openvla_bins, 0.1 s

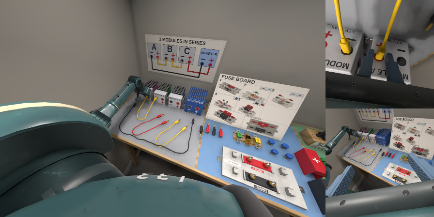R 404 106 12, -26 -31 91, 96 -17 21, 110. L -119 -97 824, 21 28 93, -92 -27 29, 24. Base. Head 34 43. Camera 566, 0 -73 -68

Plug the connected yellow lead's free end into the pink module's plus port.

128 128 128 128 128 128 255 128 128 128 128 128 128 69 128 128 128 128 128
